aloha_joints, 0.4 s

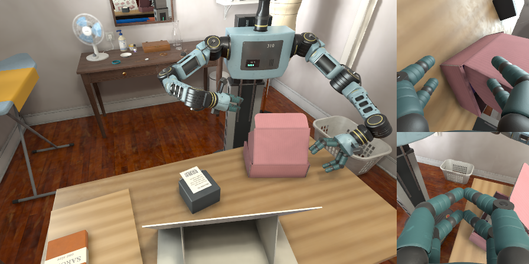R joints 51 56 -45 92 137 -96 4, 408 -166 1037, -42 82 -38, 87 49 10, 0, tips 19 -5 131, 19 7 131, -19 7 131, -19 -6 131. L joints 64 27 -58 45 109 -78 72, 613 127 892, 1 -76 -65, -39 -60 70, 76, tips 19 46 131, 19 -45 131, -19 -46 131, -19 45 131. Torso joints 677. Base. Camera 1245 -377 1520, -80 4 -60, 6 100 -2
[1.119, 0.464, -1.010, 0.784, 1.910, -1.355, 1.264, 0.68, 0.019, 0.046, 0.131, 0.019, -0.045, 0.131, -0.019, -0.046, 0.131, -0.019, 0.045, 0.131, 0.886, 0.976, -0.777, 1.602, 2.396, -1.674, 0.065, 0.00, 0.019, -0.005, 0.131, 0.019, 0.007, 0.131, -0.019, 0.007, 0.131, -0.019, -0.006, 0.131, 0.677, 0.000, 0.000, 0.000]

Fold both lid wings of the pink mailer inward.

[1.154, 0.373, -1.018, 0.646, 1.908, -1.374, 1.306, 0.68, 0.019, 0.047, 0.131, 0.019, -0.046, 0.131, -0.019, -0.046, 0.131, -0.019, 0.047, 0.131, 0.916, 0.916, -0.780, 1.546, 2.417, -1.776, 0.019, 0.00, 0.019, -0.001, 0.130, 0.019, 0.002, 0.129, -0.019, 0.003, 0.129, -0.019, -0.001, 0.129, 0.677, 0.000, 0.000, 0.000]
